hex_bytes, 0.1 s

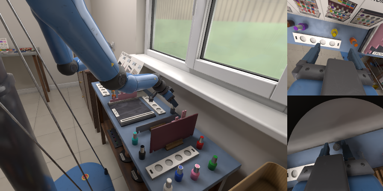R 202 460 791, 60 77 24, 38 0 -93, 42. L -249 403 1036, 0 100 0, 47 0 -88, 94. Base. Camera 535, 2 46 89, 100 -3 0

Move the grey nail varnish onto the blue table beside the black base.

7D58018338008008008ED800800800800800800000800800800
